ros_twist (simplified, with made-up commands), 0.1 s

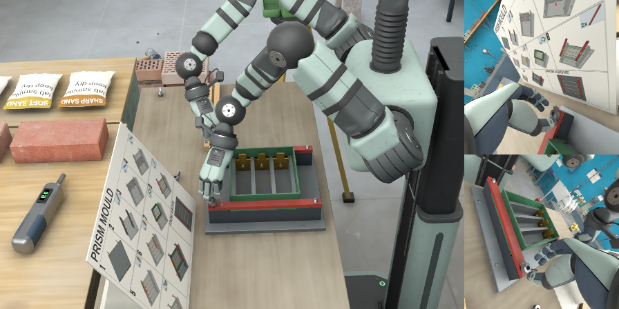R 455 -94 105, 1 0 -100, -44 90 0, 22, tips 13 22 105, 20 57 105, 5 57 105, -8 34 55. L 450 109 104, 1 -2 -100, -40 -92 1, 21, tips 13 -22 104, 20 -56 105, 5 -56 105, -8 -34 55. Base. Camera 346 1166 1065, 4 -78 -63, -100 -1 -5

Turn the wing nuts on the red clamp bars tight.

right_twist: {linear: {x: -0.004, y: 0.001, z: -0.074}, angular: {x: 0.00, y: 0.00, z: 0.00}}
right_gripper: {position: 0.019}
right_thumb: {thumb_x: 0.000, thumb_y: 0.000, thumb_z: 0.000}
right_index: {index_x: 0.000, index_y: 0.000, index_z: 0.000}
right_middle: {middle_x: 0.000, middle_y: 0.000, middle_z: 0.000}
right_ring: {ring_x: 0.000, ring_y: 0.000, ring_z: 0.000}
left_twist: {linear: {x: 0.002, y: -0.004, z: -0.064}, angular: {x: 0.00, y: 0.00, z: 0.14}}
left_gripper: {position: 0.019}
left_thumb: {thumb_x: -0.002, thumb_y: 0.059, thumb_z: 0.020}
left_index: {index_x: 0.000, index_y: -0.026, index_z: 0.008}
left_middle: {middle_x: 0.000, middle_y: -0.030, middle_z: 0.010}
left_ring: {ring_x: 0.000, ring_y: 0.000, ring_z: 0.020}
cmd_vel: {linear: {x: 0.000, y: 0.000}, angular: {z: 0.00}}
